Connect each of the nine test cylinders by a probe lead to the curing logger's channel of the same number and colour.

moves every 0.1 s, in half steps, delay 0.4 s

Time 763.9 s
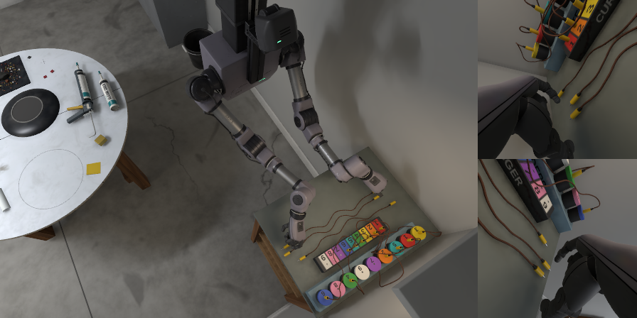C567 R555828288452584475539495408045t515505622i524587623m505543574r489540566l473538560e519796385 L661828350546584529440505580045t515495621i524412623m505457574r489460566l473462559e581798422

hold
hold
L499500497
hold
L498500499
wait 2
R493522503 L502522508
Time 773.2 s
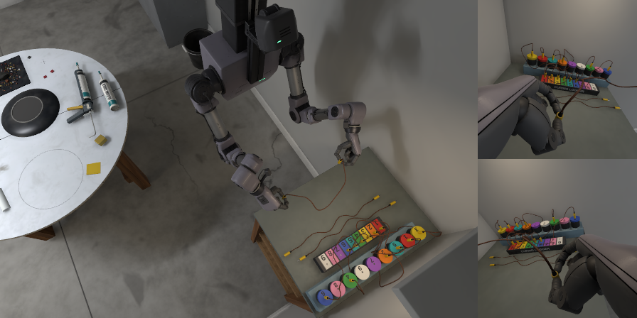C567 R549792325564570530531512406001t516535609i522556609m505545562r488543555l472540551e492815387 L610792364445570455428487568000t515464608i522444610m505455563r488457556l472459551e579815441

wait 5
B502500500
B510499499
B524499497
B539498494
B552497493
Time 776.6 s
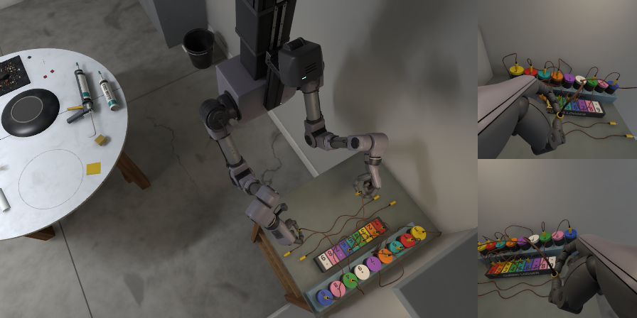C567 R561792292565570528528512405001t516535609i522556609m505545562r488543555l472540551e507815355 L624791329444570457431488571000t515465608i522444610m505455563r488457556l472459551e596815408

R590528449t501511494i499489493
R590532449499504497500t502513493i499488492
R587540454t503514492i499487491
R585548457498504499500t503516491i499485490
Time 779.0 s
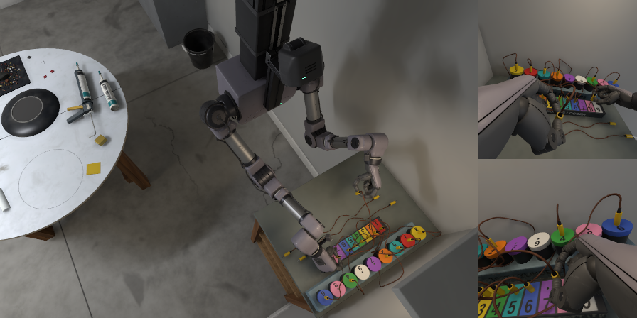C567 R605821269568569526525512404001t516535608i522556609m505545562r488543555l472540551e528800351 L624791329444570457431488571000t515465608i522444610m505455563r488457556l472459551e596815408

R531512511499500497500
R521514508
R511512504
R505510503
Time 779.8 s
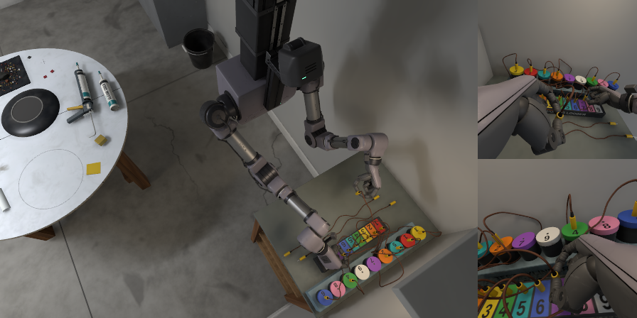C567 R613825272569567526525512404001t516535608i522556609m505545562r488543555l472540551e531798353 L624791329444570457431488571000t515465608i522444610m505455563r488457556l472459551e596815407

R500506500
hold
hold
Rt501508496i500492496r500500501
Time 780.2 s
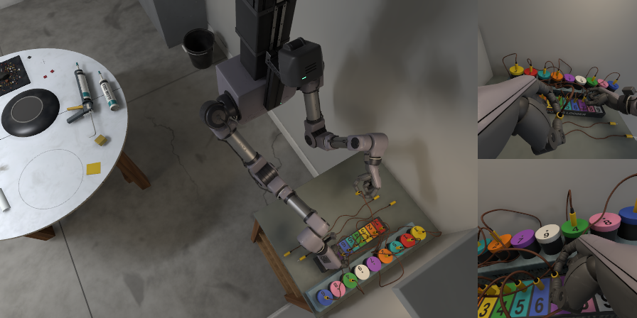C567 R613827272569567526525512404001t516535608i522556609m505545562r488543555l472540551e531798353 L624791329444570457431488571000t515465608i522444610m505455563r488457556l472459551e596815407

Rt501510495i499491495
Rt501513494i499488493m500500501
Rt503520489i499482488l500500501
Rt504524485i498478483
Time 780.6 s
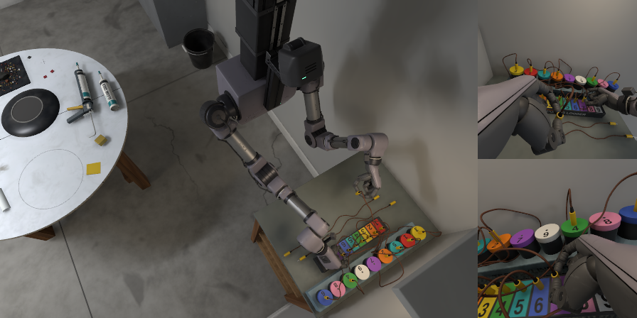C567 R613827272569567526525512404001t516535608i522556609m505545562r488543555l472540551e531798353 L624791329444570457431488571000t515465608i522444610m505455563r488457556l472459551e596815408

R499504502t505527483i498476481
R499508502t506527482
R499510502l500500499
R499512502i498475480
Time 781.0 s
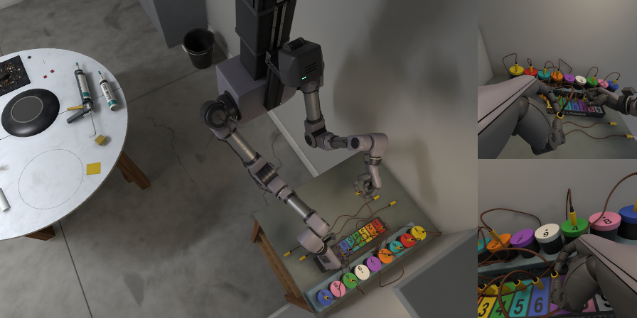C567 R613827272569567526525512404000t514535608i522556610m505545563r488543556l472540551e531798353 L624791329444570457431488571000t515465608i522444610m505455563r488457556l472459551e596816408

R498514503
R498514503
R498512503
R498514503
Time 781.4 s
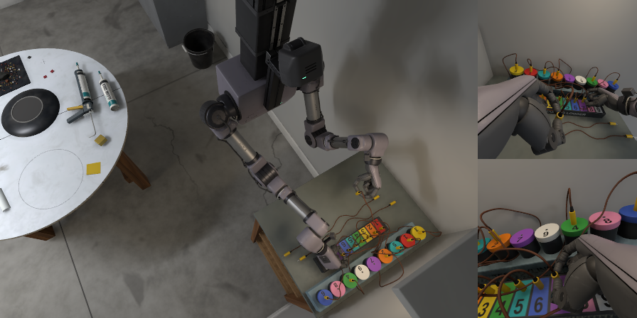C567 R613827272569567526525512404000t514535609i522556610m505545563r488543556l472540551e531799353 L624791329444570457431488571000t515465608i522444610m505455563r488457556l472459551e596815408

R498516503
R498518503
R497520505
R496522507
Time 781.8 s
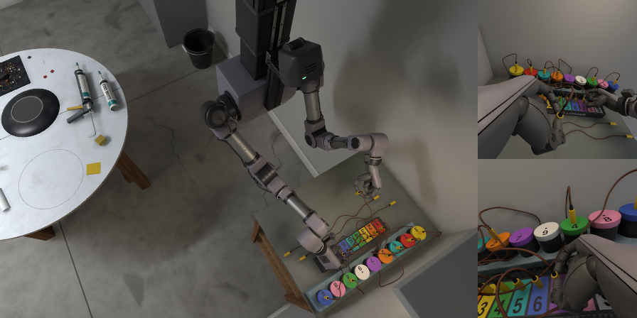C567 R613828272569567526525512404000t514535609i522556610m505545563r488543556l472540550e531799353 L624791329444570457431488571000t515465608i522444610m505455563r488457556l472459551e596815408

R496524507
R496526507
hold
R498522508
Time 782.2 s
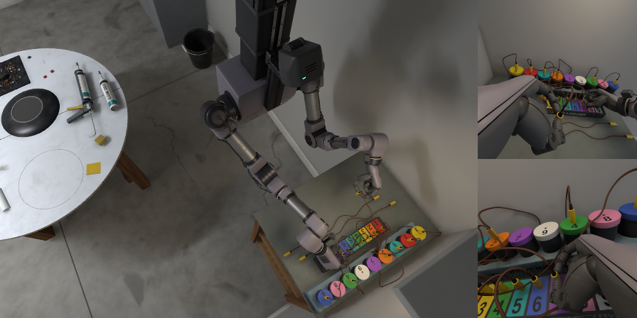C567 R613828272569567526525511404000t515535609i522556610m505545563r488543556l472540550e531799353 L624791329444570457431488571000t515465608i522444610m505455563r488457556l472459551e596815408

R499516506
Rt507528481m500500499 Lt503493497i499508495
R500514504
hold
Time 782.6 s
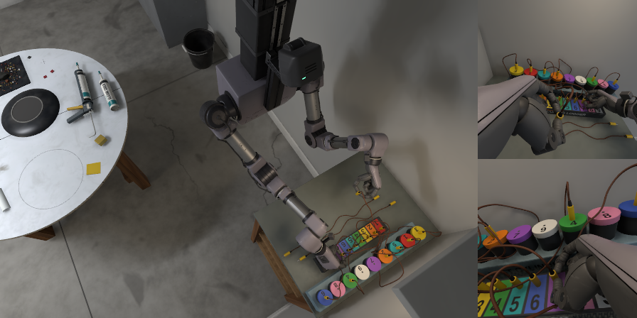C567 R612830272569568526525511404000t513535609i522555610m505545563r488543556l472540550e530799354 L624791329444570457431488571000t515465608i522444610m505455563r488457556l472459551e596816408

hold
hold
R499508502t506526483i498478482m500499501l500500501
R500504500t504515491i499488491m500499505r500498504
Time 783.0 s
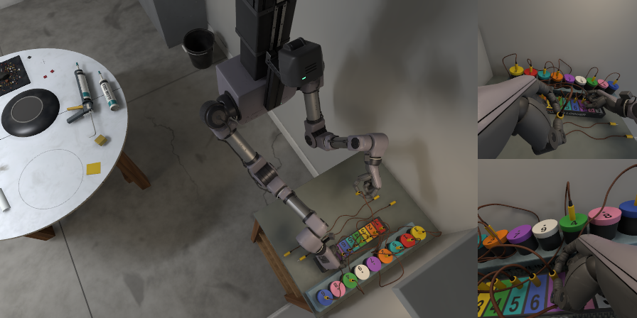C567 R613830272569568526525512404000t513535609i522555610m505545562r488543556l472540550e531799353 L624791329444570457431488571001t516465609i522444610m505455563r488457556l472459551e596816408

R500502500t502501498i500501498m500499507r500499505l500498505
R500500500t502496500i500506500m500498509r500497508l501498506
R502490501502500501500t503495499i501507500m500499508r500498507l500498506
R502480501503500502500i501507501m500500505r500499505l500499505
R504474500504500505500t500498500i500502500l500500506
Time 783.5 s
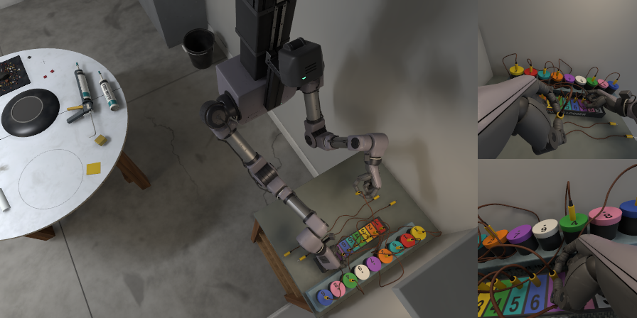C567 R613830272569568526525512404000t513535609i522555610m505544565r488542558l472540551e531799353 L624791329444570457431488571001t516465609i522444610m505455563r488457556l472459551e596816407

R504476500l500500503
R504486500502498504500
R502496501i500499500
R500498500500500500500
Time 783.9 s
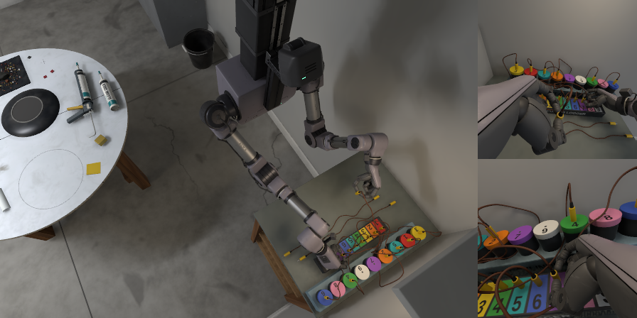C567 R613827272567569527524514404007t516531608i522563609m505543574r489540566l473537558e532797352 L624791329444570457431488571001t516465609i522444610m505455563r488457556l472459551e596815407

hold
hold
hold
hold
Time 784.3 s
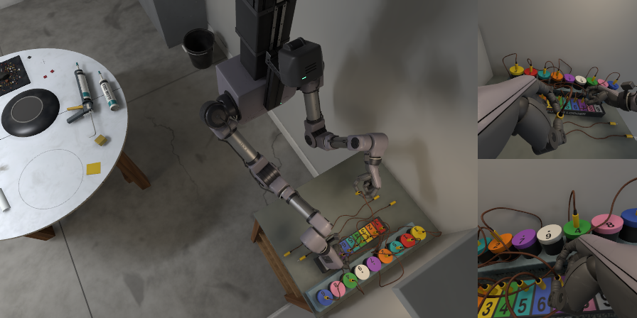C567 R613825272566570529525516404006t515531608i522562609m505544574r489540566l473537560e533796352 L624791329444570457431488571001t516465609i522444610m505455563r488457556l472459551e596815407

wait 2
R501500503
hold
R500502500
hold
Rt500503500i500497500
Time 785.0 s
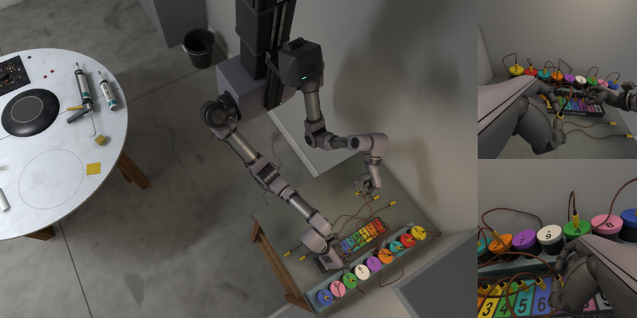C567 R613825272566570528524516404006t515531608i522561609m505544574r489540566l473537560e533796352 L624791329444570457431488571001t516465609i522444610m505455563r488457556l472459551e596815407

Rt500505500i500495500
hold
Rt500504500i499495500
Ri500495500
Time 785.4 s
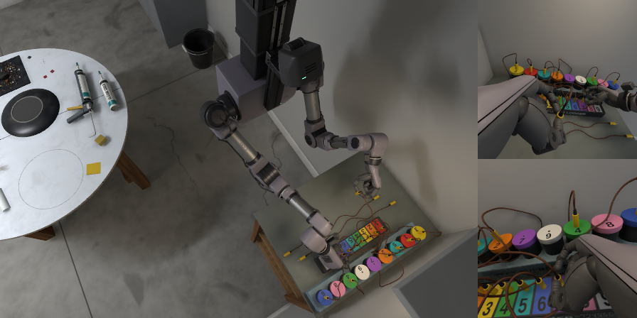C567 R613825272566570528524516404006t515531608i522561609m505544574r489540566l473537560e533796352 L624791329444570457431488571001t516465609i522444610m505455563r488457556l472459551e596815407

Rt500503500i500495500
Rt500503500i500501500
Rt501505497i500494496m500500499r500500499l500500499
Rt502512493i499488492m500500497r500500497l500500497
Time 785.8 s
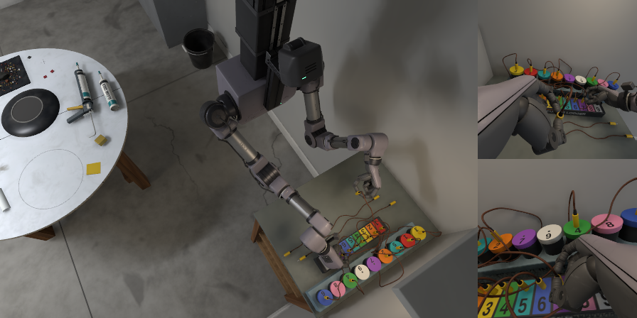C567 R613825272566570528524516404000t515537609i522555610m505544574r489540566l473537560e533796352 L624791329444570457431488571001t516465609i522444610m505455563r488457556l472459551e596815407

Rt503516490i499483489
Rm500500497r500500497 Lt501493497
Rm500500497r500500497l500500498
R499504502i499485489m500500497l500500498
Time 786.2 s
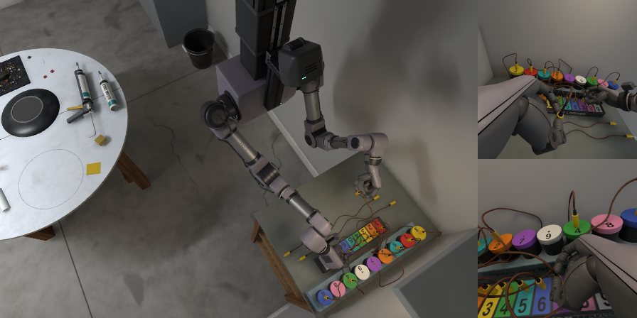C567 R613825272566570528524516404000t515537609i522555610m505544573r489540565l473537559e533796352 L624791329444570457431488571001t516465609i522444610m505455563r488457556l472459551e596815408

R496510502t504515492m500500497r500500497l500500498
R495518504m500500497r500501497l500500498
R494526506
R493534508m500500497r500501497l500501498
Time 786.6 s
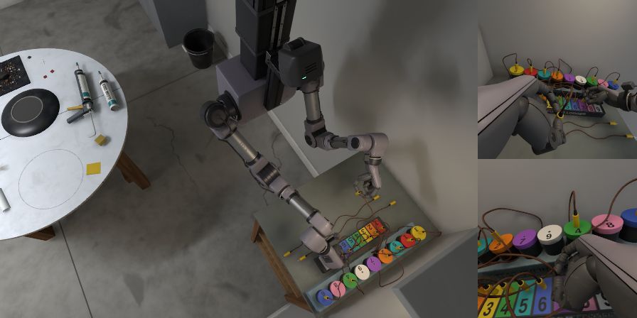C567 R614825273566569528524516404000t514539607i521553609m505544569r489540561l473537556e533796352 L624791329444570457431488571001t516465609i522444610m505455563r488457556l472459551e596815408

R492540509
R490546513
R490542513t503515494i499485490m500501498r500501499l500501498
R490542513
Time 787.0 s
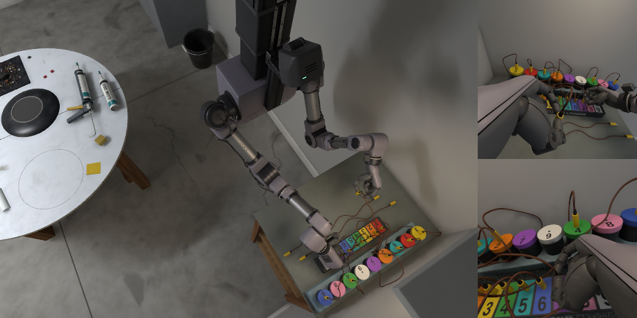C567 R613825273567569527524515404000t515538606i521553609m505544566r488541558l473538554e532797353 L624791329444570456431488571001t516465609i522444610m505455563r488457556l472459551e596815408

hold
R491538511
R495532509l500501499
R496522507
R498512503
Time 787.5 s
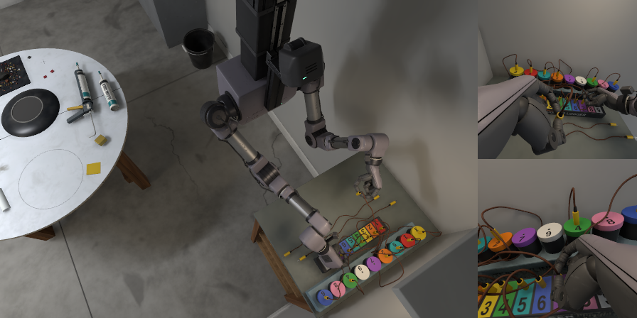C567 R614827273567569527524514404000t515538605i521553609m505545563r488542556l473539551e532798354 L625791329444570456431488571001t516465609i522444610m505455563r488457556l472459551e596816408

R499506502
hold
R499508502
hold
